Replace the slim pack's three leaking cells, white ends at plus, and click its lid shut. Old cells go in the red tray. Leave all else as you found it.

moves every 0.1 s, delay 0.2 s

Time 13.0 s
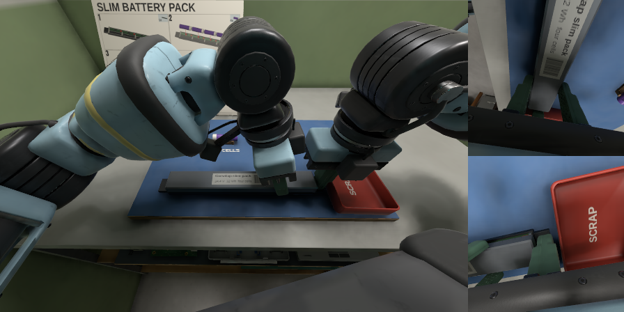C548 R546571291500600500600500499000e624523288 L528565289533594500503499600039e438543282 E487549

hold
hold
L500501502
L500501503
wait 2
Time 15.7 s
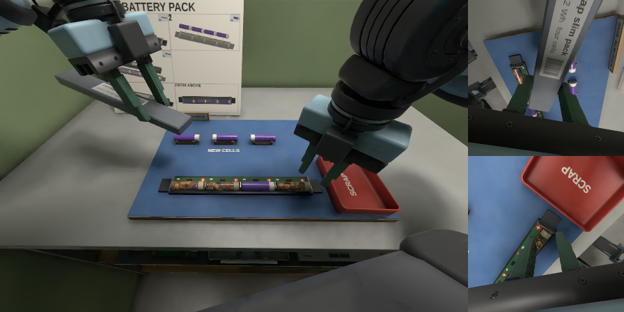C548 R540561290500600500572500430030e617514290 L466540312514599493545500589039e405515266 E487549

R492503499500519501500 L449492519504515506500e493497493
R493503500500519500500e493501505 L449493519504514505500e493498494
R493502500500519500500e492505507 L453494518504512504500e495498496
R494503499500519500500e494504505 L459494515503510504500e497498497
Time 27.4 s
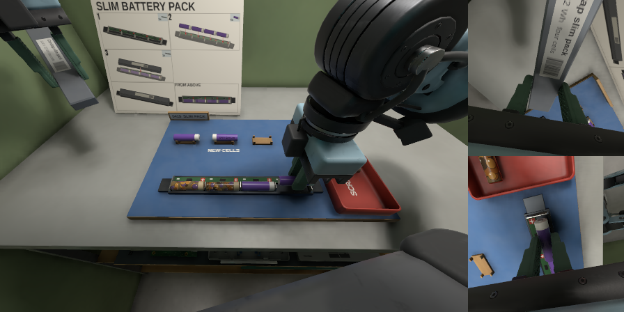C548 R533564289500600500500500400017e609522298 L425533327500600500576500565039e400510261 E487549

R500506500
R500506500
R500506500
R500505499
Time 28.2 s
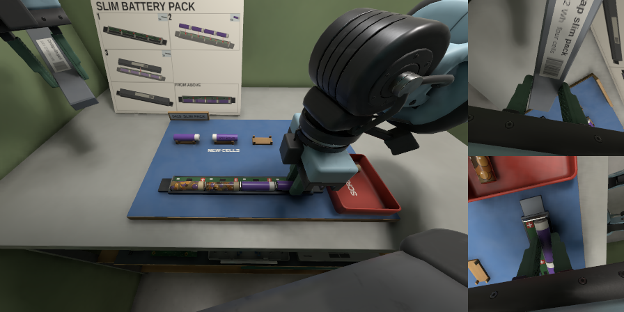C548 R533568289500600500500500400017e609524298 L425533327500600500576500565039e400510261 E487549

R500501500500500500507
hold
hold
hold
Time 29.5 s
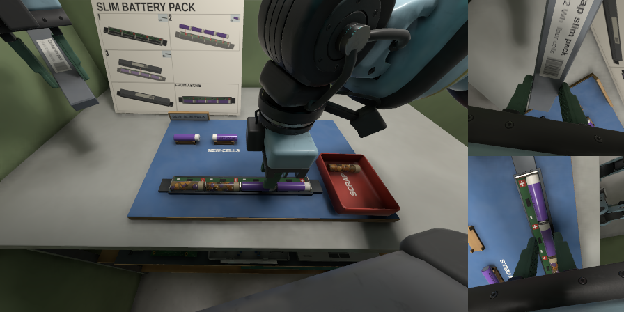C548 R516562289500600500500500400024e595518303 L425533327500600500576500565039e400510261 E487549

R467504501
R481505500
R492504500
hold
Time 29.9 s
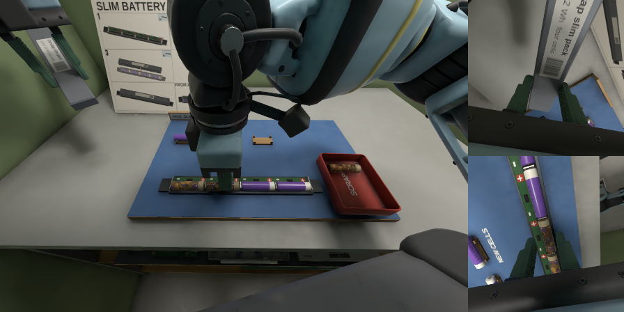C548 R500562289501600499499499400030e575516306 L425533327500600500576500565039e400510261 E487549

hold
hold
R500506500
R500512500501500500500
R501514500
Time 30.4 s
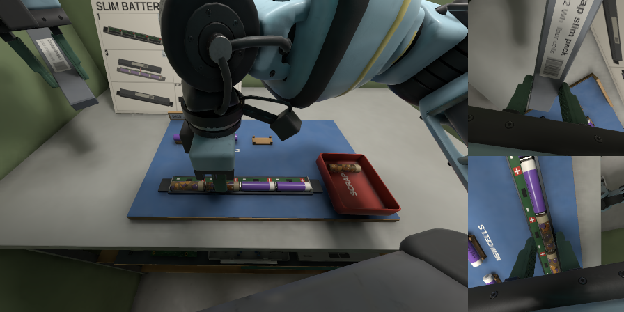C548 R498563289500600500499500400030e573517306 L425533327500600500576500565039e400510261 E487549

R500512500
R500508500
R500505500
hold
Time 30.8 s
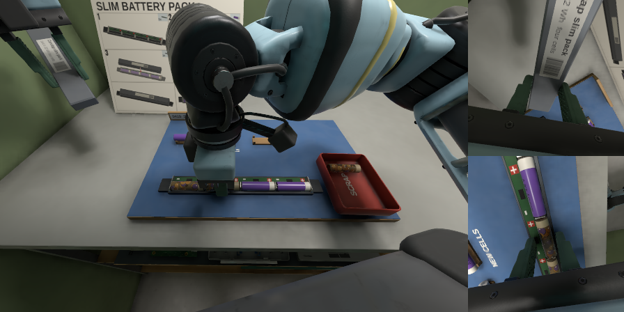C548 R498568289500600501499501400030e573519307 L425533327500600500576500565039e400510261 E487549

hold
R500500500500500500479
hold
hold
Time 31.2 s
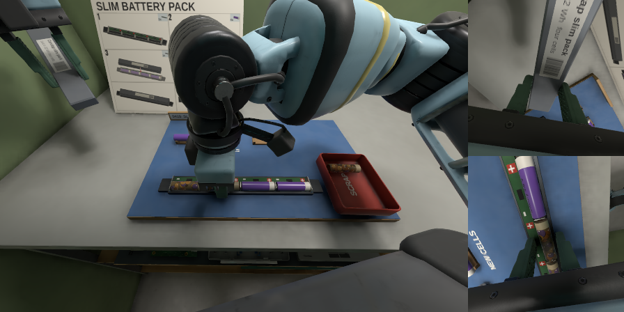C548 R498570289500600500499500400030e573520307 L425533327500600500576500565039e400510261 E487549

hold
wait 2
R500493500
R502485500
R510475500
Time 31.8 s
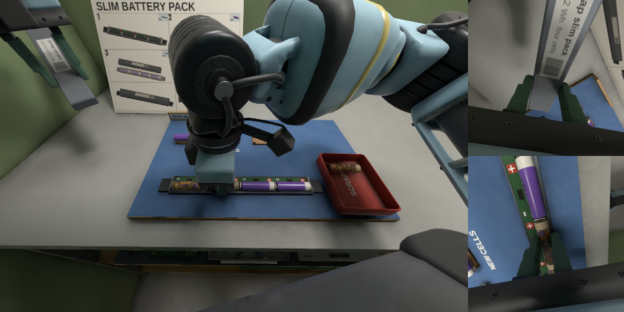C548 R498570289500600500499500400017e573520307 L425533327500600500576500565039e400510261 E487549

R521469500
R536476502e536488492
R547487502
R552495502
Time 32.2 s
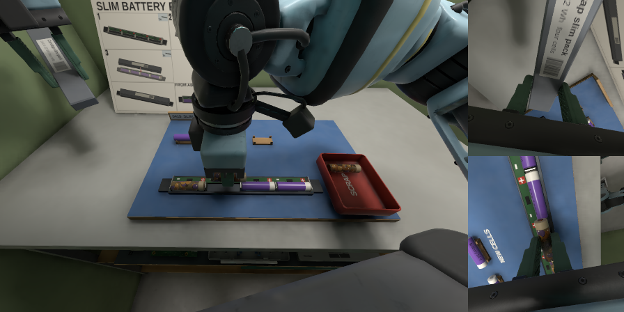C548 R503560289500600501499501400017e578516306 L425533327500600500576500565039e400510261 E487549

R553499503
R553501503500501499500
R553500502
R553500502499501499500e551511473
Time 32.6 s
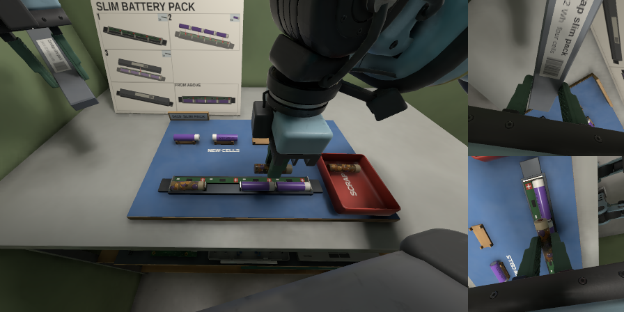C548 R524557290499600501499501400017e599517301 L425533327500600500576500565039e400510261 E487549

R553501503e551512468
R552505503e547515465
R549510502e543519464
R538519501e533519469
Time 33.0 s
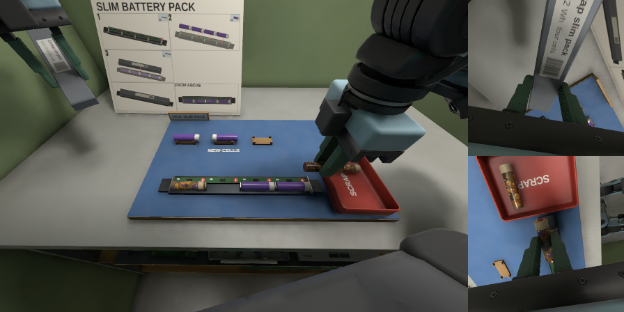C548 R546557292500600500498500400017e621522290 L425533327500600500576500565039e400510261 E487549

R525526501e523516476
R512524501
R504516501
R500509500
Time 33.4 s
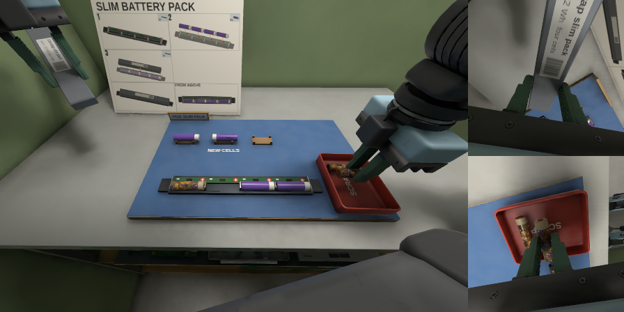C548 R563564292500600500498500400017e636530276 L425533327500600500576500565039e400510261 E487549

R499505500500501500510
R500502500500501500506
R500501500
hold
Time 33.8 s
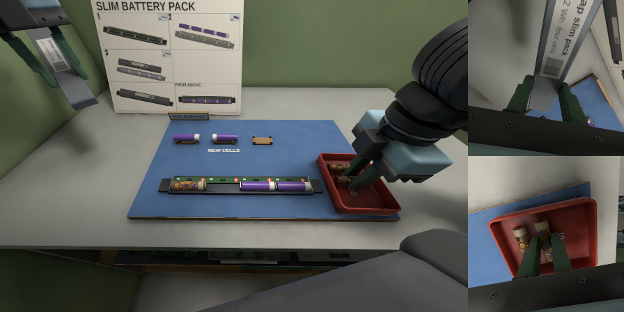C548 R564569292500600500498500400020e637532275 L425533327500600500576500565039e400510261 E487549

hold
hold
R500493500
R498485501500502500500
R490476505500513500500
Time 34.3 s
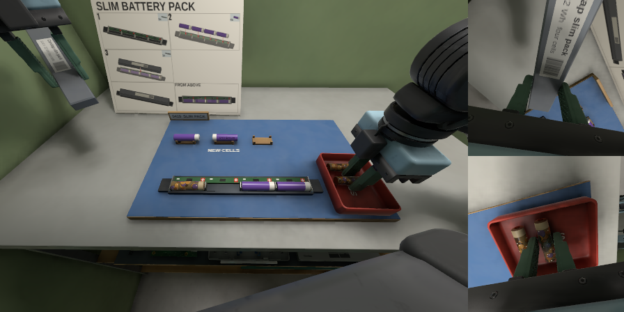C548 R564569292500600500497500400023e637532275 L425533327500600500576500565039e400510261 E487549

R479472510500526500500
R469479515500537500500e473479527
R463489517500544501507
R462496518501547501500
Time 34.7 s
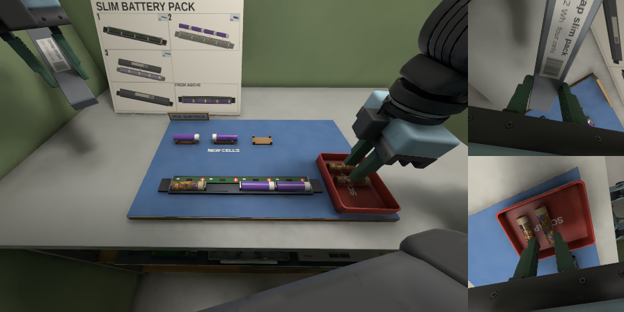C548 R560560295500600500478500402023e632528280 L425533327499600500576500565039e400510261 E487549

R464499517501548501500
R465500516500548501500
R467500516500548501500e471486515
R468499515501548501500e472484512
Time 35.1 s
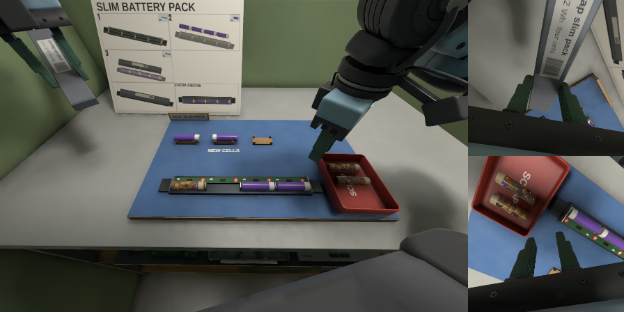C548 R544558302500600500422500437030e619521291 L425533327500600500576500565039e400510261 E487549

R468499515501548501500e472486511
R468499515500547501500
R468500515500547501500
R467500516500548500500
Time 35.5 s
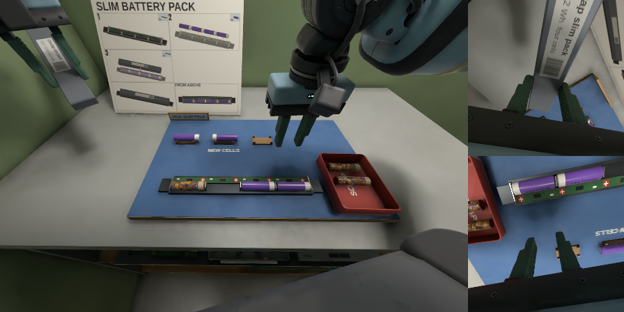C548 R530558308500600500400500504030e606515297 L425533327500600500576500565039e400510261 E487549

R466500516500548500500
R464500516500548501500e464487505
R463502517501547501500
R463505517501543501500
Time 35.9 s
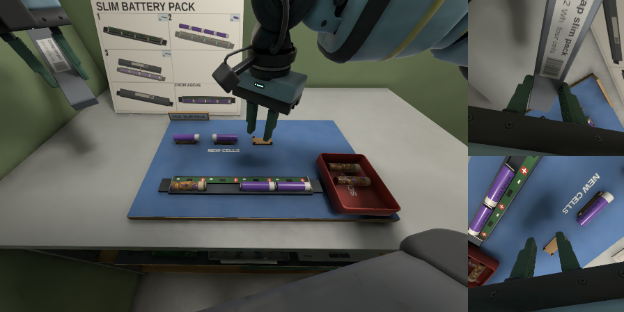C548 R516558315500600500426501568030e591511302 L425533327500600500576500565039e400510261 E487549

R465509516500537500500
R476511511500526500500
R488511506500516501500
R497507502
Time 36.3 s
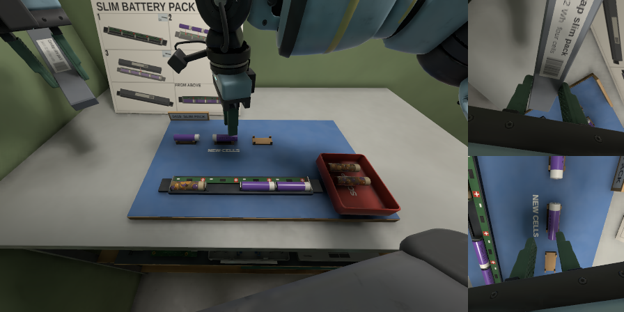C548 R500560322500600500481500598030e575508303 L425533327500600500576500565039e400510261 E487549

hold
R500500500500500500500
R500500500
R501501500
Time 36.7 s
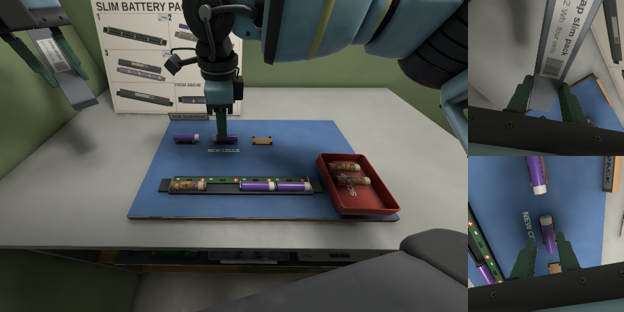C548 R497563324500600500495500600030e572509304 L425533327500600500576500565039e400510261 E487549

R503507502501503500500
R504512503501505499500
R503514502500504499500
R501512501
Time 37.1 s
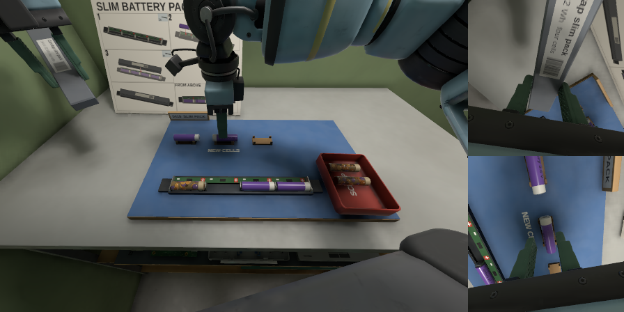C548 R497564324500600500497500600030e573509304 L425533327500600500576500565039e400510261 E487549

R500508501
R500504500
R500502500
hold
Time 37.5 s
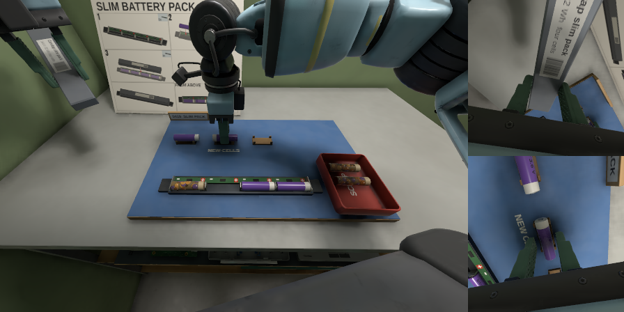C548 R498569325501600500501500600030e573512305 L425533327500600500576500565039e400510261 E487549

R500500500500500500479
R500500500
hold
hold
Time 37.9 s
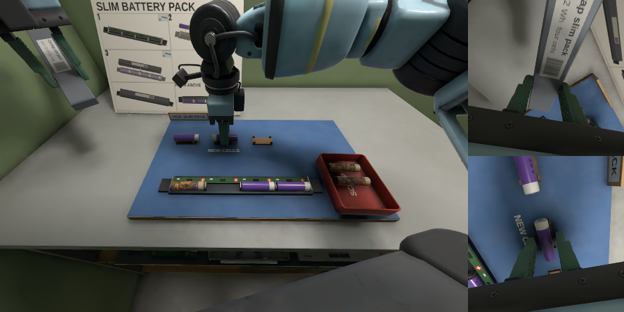C548 R498569325501600500501500600027e573512305 L425533327500600500576500565039e400510261 E487549

hold
hold
R500492500500498500500
R500484498500494500500
R500480492500477500500
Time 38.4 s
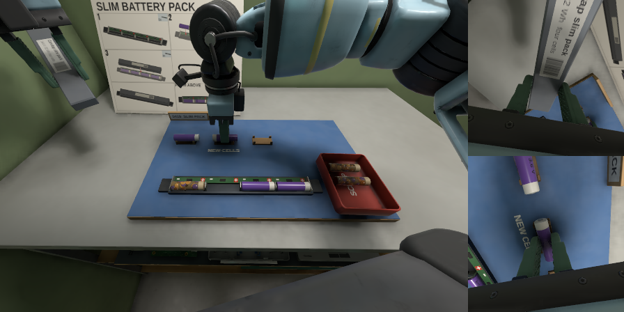C548 R498569325501600500500500600017e573512305 L425533327500600500576500565039e400510261 E487549

R500481486500460500500
R501485482500452500500
R500491479500450500500e504498499
R500496479500449500500
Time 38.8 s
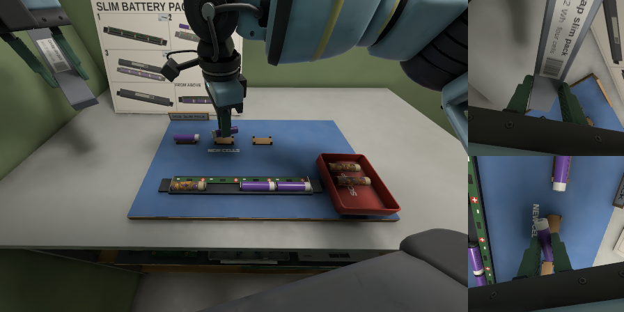C548 R498561321500600501460500592017e574510304 L425533327500600500576500565039e400510261 E487549

R500497480500450500500
R500499481500450499500
R500499482500450499500
R500500482500450499500
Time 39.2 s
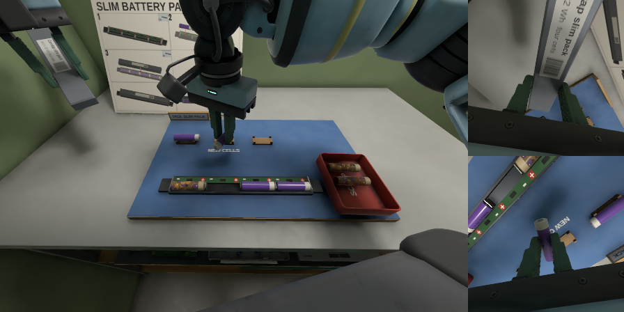C548 R498559312499600501408499540017e576511304 L425533327500600500576500565039e400510261 E487549

R500500482500450500500
R500501481500449500500
R500501480500450499500e498506502
R500501480500450499500e497503501
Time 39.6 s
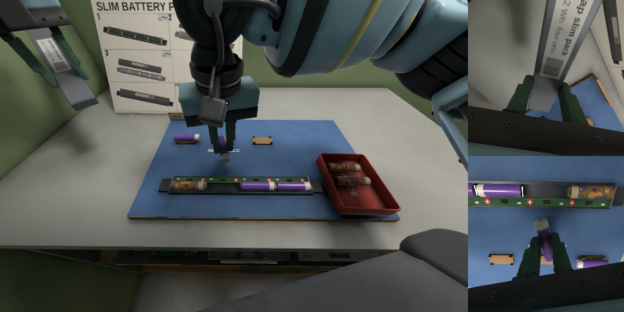C548 R498559304499600501406500467017e575514305 L425533327500600500576500565039e400510261 E487549

R500502479499450499500
R500505478499450499500
R500507478500452499500
R500510483500463500500
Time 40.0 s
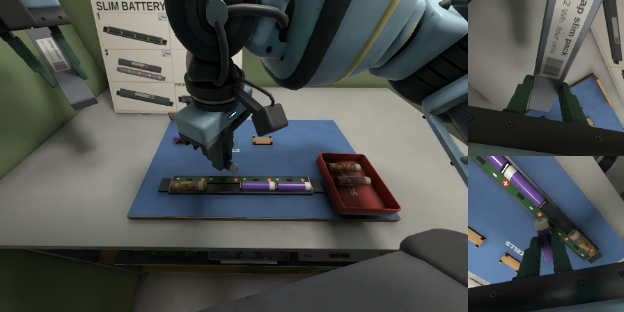C548 R498560295500600500453500412017e574516306 L425533327500600500576500565039e400510261 E487549

R500511491500477500500
R500508497500490500500
R500503499500497500500
hold
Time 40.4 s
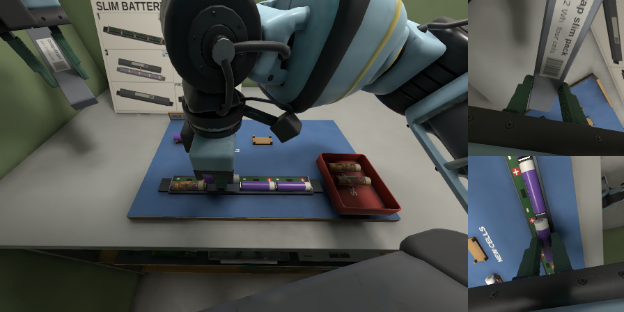C548 R498564289500600500499500400017e573521308 L425533327500600500576500565039e400509261 E487549

hold
R500501500
R501503500
R501505500
R500506500
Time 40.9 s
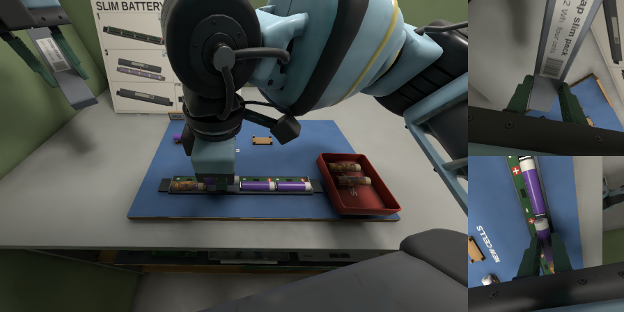C548 R498564289500600500499500400017e573522308 L425533327500600500576500565039e400509261 E487549

R500506500
R500506499
R500506500
R500506500
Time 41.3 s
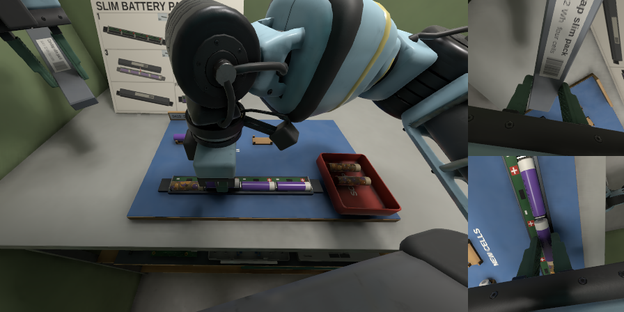C548 R498567289500600500499500400017e573523308 L425533327500600500576500565039e400509261 E487549

R500504500
R500503500500500500510
R500501500500500500507
hold
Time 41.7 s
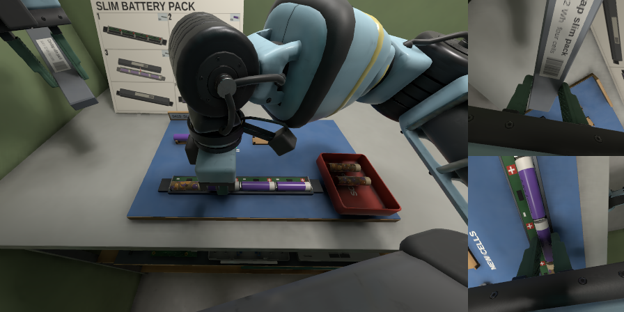C548 R498569289500600500499500400017e573525308 L425533327500600500576500565039e400509261 E487549

hold
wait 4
R500499500
R500493500
R498487500
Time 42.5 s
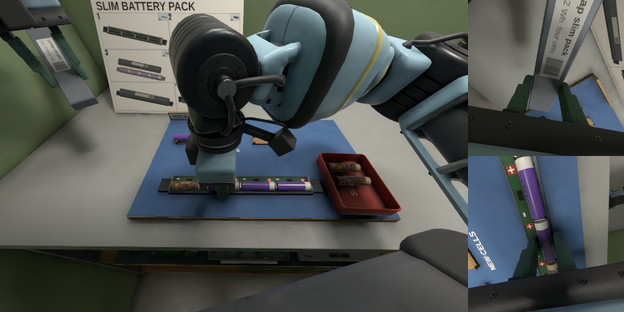C548 R499569289500600500499500400024e573525308 L425533327500600500576500565039e400510261 E487549

R486481500
R473480500
R465487500
R464498500500500500506
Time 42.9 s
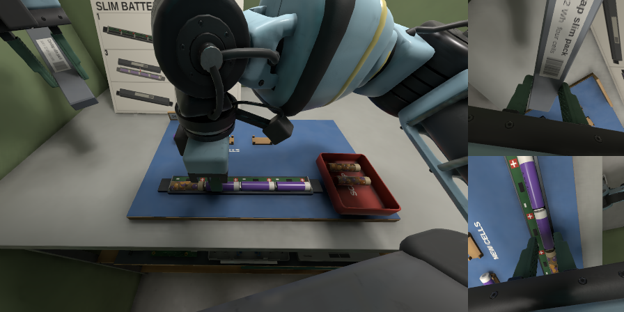C548 R494563289500600500499500400024e570522308 L425533327499600500576500565039e400510261 E487549

R473504500
R484506500
R494504500
hold
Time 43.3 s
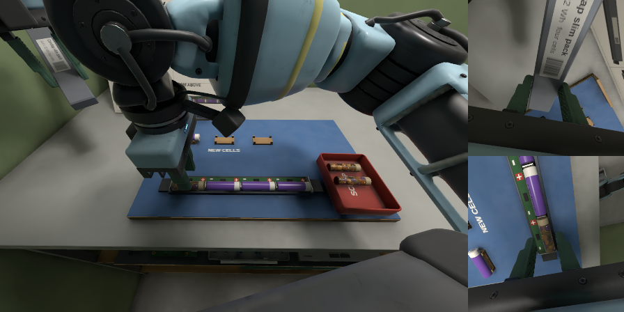C548 R482562289500600500499500400030e557520306 L425533327500600500576500565039e400509261 E487549

hold
R500507500
R499513501
R500514501
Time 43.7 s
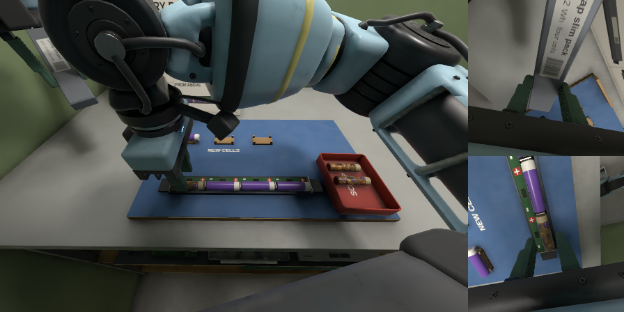C548 R481563289500600500499500400030e555521306 L425533327500600500576500565039e400510261 E487549

R500512500
R500508500
R500505500
hold
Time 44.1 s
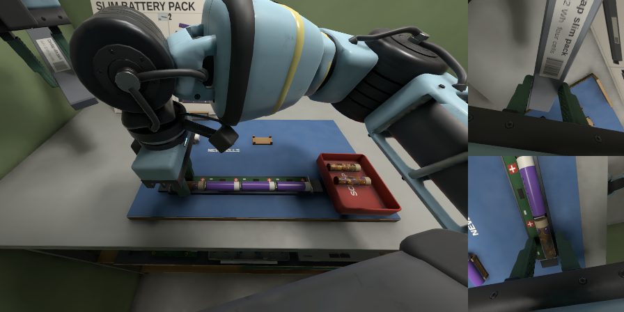C548 R481569289500600500499500400030e556524307 L425533327500600500576500565039e400509261 E487549

hold
R500500500500500500479
hold
hold
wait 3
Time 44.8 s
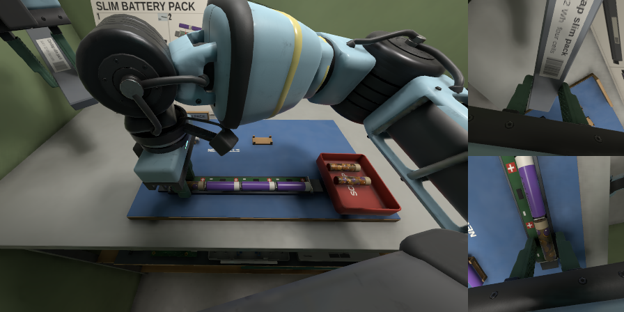C548 R481570289500600500499500400030e556524307 L425533327500600500576500565039e400510261 E487549

hold
hold
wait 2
R500492500
R502483500
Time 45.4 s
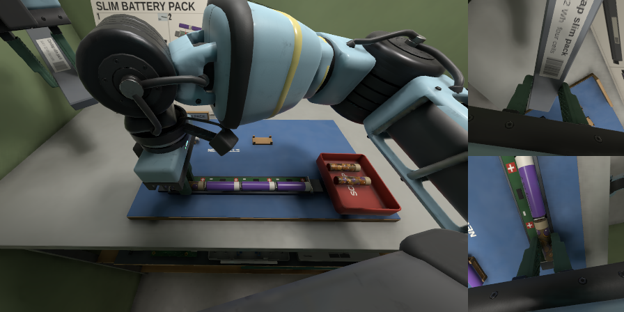C548 R481570289500600500499500400017e556524307 L425533327500600500576500565039e400510261 E487549

R512474499
R525469498499500500500e524482499
R540476498498500500500e541478498
R551488497498501500500e552483497
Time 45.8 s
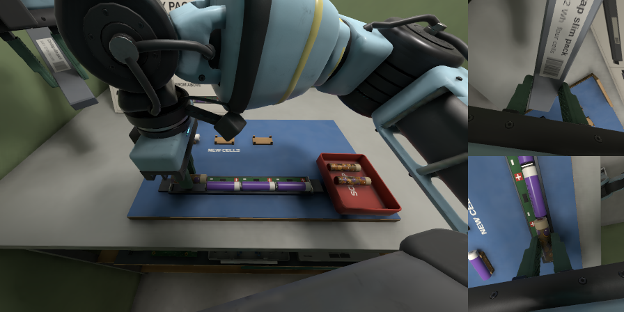C548 R484561289500600500499500400017e557521307 L425533327500600500576500565039e400509261 E487549

R555496496498501500500
R556500496498501499500
R556501496497501499500
R556501496
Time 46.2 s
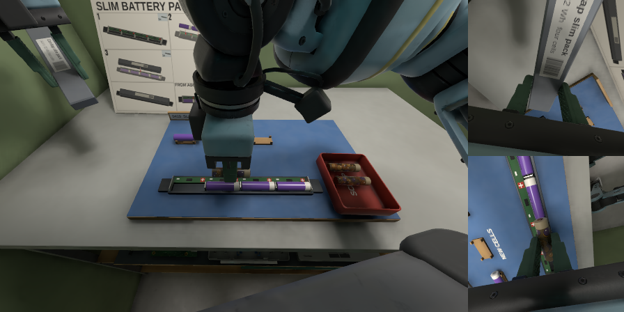C548 R505556287499600498498498400017e577515306 L425533327500600500576500565039e400509261 E487549

R556501496498501499500e556510484
R556501496497501499500e557509478
R556500496
R556501496498501499500
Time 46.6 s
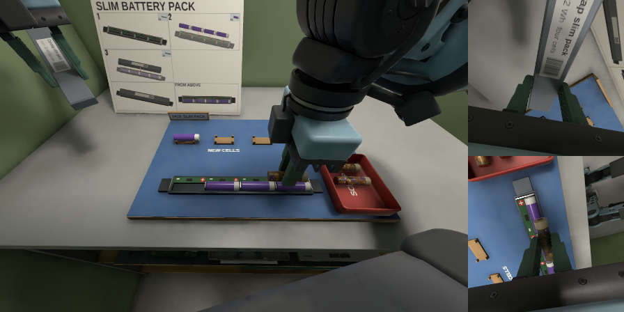C548 R529556286499600494497494400017e601519301 L425533327500600500576500565039e400510261 E487549

R556504497498501499500
R554509497498501499500
R543519497498500499500
R530527498498500499500
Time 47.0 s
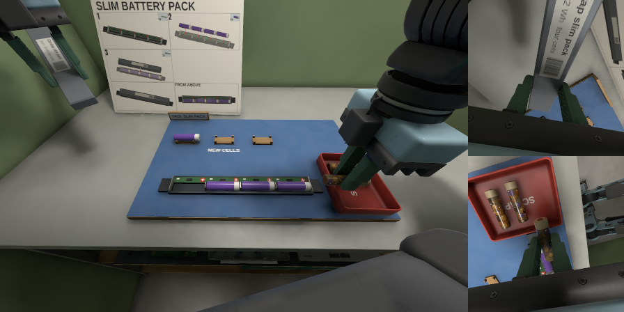C548 R553557284499600492496492400017e624525288 L425533327500600500576500565039e400509261 E487549

R516526499
R505518500
R500510500e504501497
R500506500500500500510
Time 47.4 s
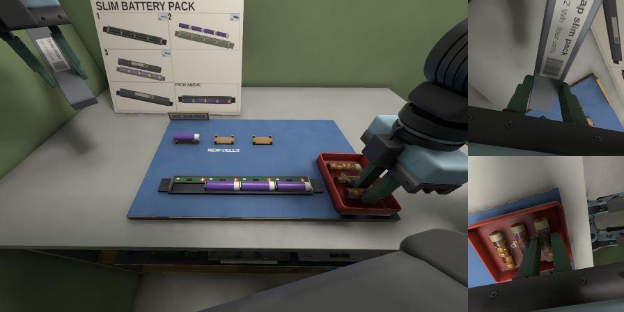C548 R564567284500599490495490401017e637533275 L425533327500600500576500565039e400509261 E487549

R500502500500500501506
hold
hold
hold
